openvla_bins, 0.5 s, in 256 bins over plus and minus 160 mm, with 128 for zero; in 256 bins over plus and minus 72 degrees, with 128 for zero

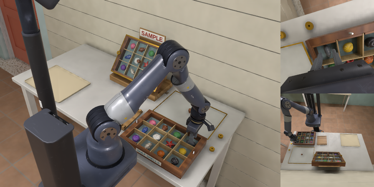R 267 224 1332, -3 79 61, -57 49 -66, 34. Base. Camera 1840, 3 -79 -61

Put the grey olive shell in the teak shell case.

126 144 143 128 128 128 76 128 128 128
